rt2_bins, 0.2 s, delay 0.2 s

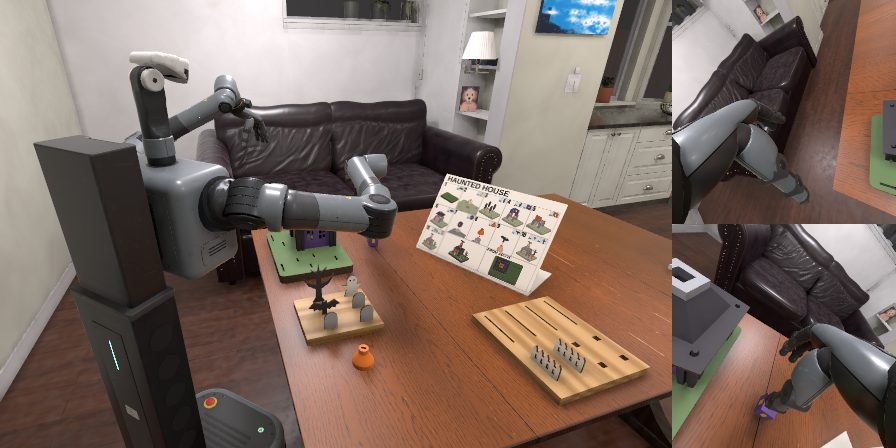R 655 -245 161, 4 3 -100, 81 59 5, 63, tips 17 7 124, 27 86 125, 6 86 125, -13 40 67. L 582 167 372, 0 0 -100, -100 0 0, 96, tips 17 13 122, 29 -106 123, 6 -107 125, -18 -107 121. Base. Camera -508 -747 673, 81 42 -42, 46 -89 1

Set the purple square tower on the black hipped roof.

0 133 120 108 128 126 124 89 128 128 128 128 128 128 128 128 128 128 128 128 128 128 128 128 128 128 0 128 128 128 128 128 128 128 128 128 128 128 128 128 128 128
